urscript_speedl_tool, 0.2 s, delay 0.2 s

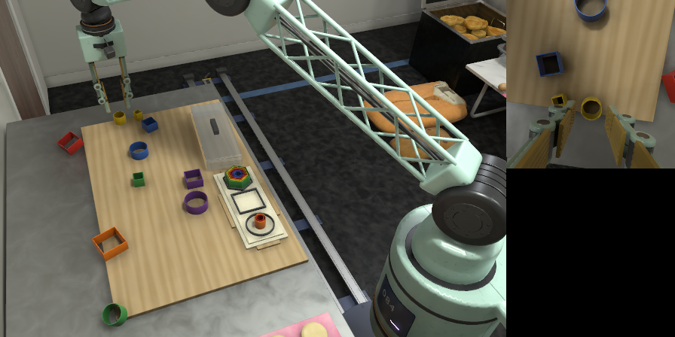R -408 835 1186, 1 100 -1, -93 1 -36, 46. Base. Camera 925, 1 68 73, 100 -1 0

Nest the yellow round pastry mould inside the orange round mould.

speedl(in_tool([-0.002, 0.004, 0.046, 0.00, 0.00, 0.00]), a=5)
rq_move(188)
set_base([0.000, 0.000, 0.00])
